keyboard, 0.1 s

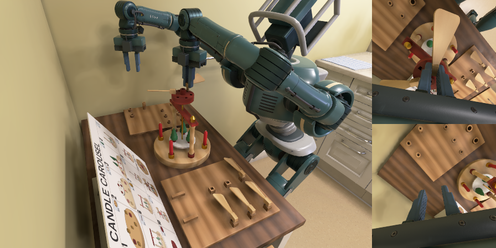R -210 295 848, 0 100 0, 100 0 -9, 30. L 15 302 718, 0 100 0, 82 0 -57, 11. Base. Camera 1388, 1 55 83, 100 -2 0

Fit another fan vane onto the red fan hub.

L> f2 x4
